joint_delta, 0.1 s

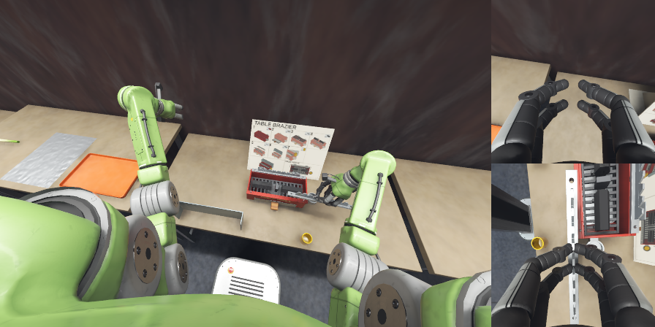R joints 18 -30 95 38 72 -144 46, 438 -249 177, -6 27 -96, 100 -3 -7, 0, tips 19 -6 145, 18 7 146, -18 7 146, -18 -6 145. L joints 29 -1 80 43 43 -95 101, 649 438 347, 69 10 -72, 15 -99 0, 13, tips 19 15 146, 18 -15 147, -18 -15 147, -18 15 146. Torso joints 800. Base. Camera 105 13 816, 57 11 -81, 18 -98 0

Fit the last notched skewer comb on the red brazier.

R429489502515477554536500t500532477i500455461m500455461r500543464 L500500500500501500500500t500500500i500500500m500500500r500499500 B500500500
